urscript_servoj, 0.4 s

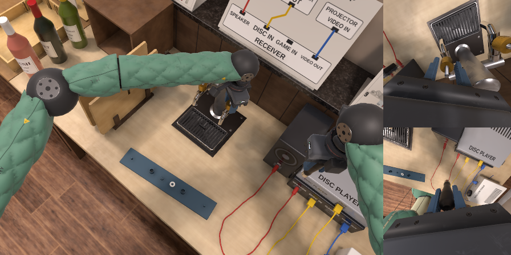R joints -35 106 63 107 111 -111 -156, 603 -536 392, 0 0 -100, 17 -99 0, 26. L joints 109 -8 -105 59 -65 85 4, 838 -308 197, 0 0 -100, 86 51 0, 38. Torso joints 573. Base. Camera 269 -274 1073, 45 7 -89, 27 -96 6
servoj([-0.6074, 1.8557, 1.1078, 1.8601, 1.9453, -1.9441, -2.7253]) # right
rq_move(194) # right
servoj([1.9061, -0.1406, -1.8310, 1.0289, -1.1337, 1.4843, 0.0753]) # left
rq_move(167) # left
set_torso([0.573])
set_base([0.000, 0.000, 0.0000])

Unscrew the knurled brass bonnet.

rq_move(254) # right
servoj([1.8630, -0.1325, -1.7556, 1.0236, -1.2079, 1.5318, -0.8086]) # left
set_base([0.000, 0.000, -0.0003])
